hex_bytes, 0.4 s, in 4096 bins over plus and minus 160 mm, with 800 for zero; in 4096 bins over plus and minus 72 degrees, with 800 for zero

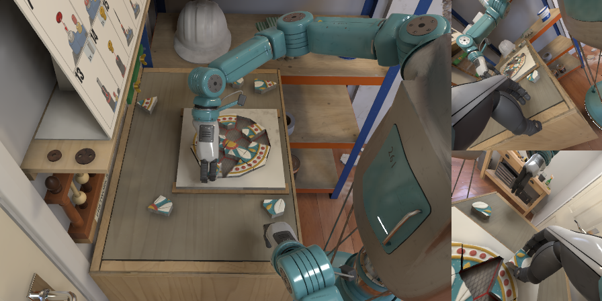R -29 769 546, 0 100 0, -6 0 -100, 36, tips 15 21 124, 21 72 125, 4 72 125. L 121 756 310, 0 100 0, 22 0 -98, 50, tips 15 -14 125, 21 -79 126, 4 -79 125. Base. Camera 842, 1 79 62, 100 -1 0

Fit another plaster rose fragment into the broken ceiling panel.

8FD3928018047FB374C7C8008008008008008008008008008008008008008008007A4800800800800800800800800800800800800
